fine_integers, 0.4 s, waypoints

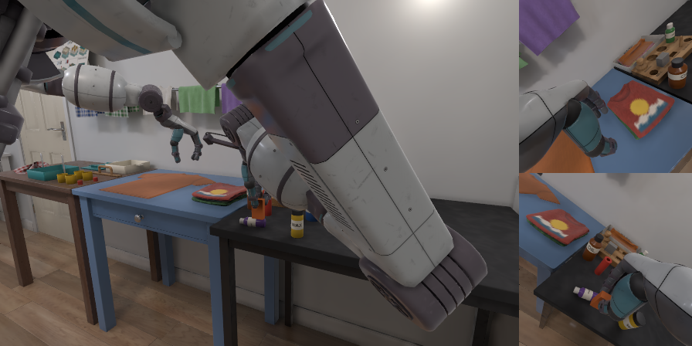R 525 22 876, 1 -1 -100, 99 17 0, 12, tips 21 42 153, 29 74 154, 6 75 154. L 633 433 956, 0 0 -100, -99 15 0, 60, tips 22 -18 153, 30 -98 154, 6 -98 154. Base. Camera -110 -418 1120, 81 55 -21, 56 -83 -1
52488,2222,87629,20185,23972,-20,1244,2139,4187,15267,2919,7423,15432,553,7519,15427,63278,43257,95628,20426,-23806,-6,5998,2159,-1785,15318,2953,-9798,15425,557,-9848,15442,0,0,0

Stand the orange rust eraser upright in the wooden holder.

58375,1294,90855,20651,23602,-151,46,2273,5680,14765,2898,6257,15048,587,7030,15228,63298,43259,95606,20426,-23805,-7,6046,2165,-1761,15318,2949,-9866,15415,561,-9820,15437,0,-4,3
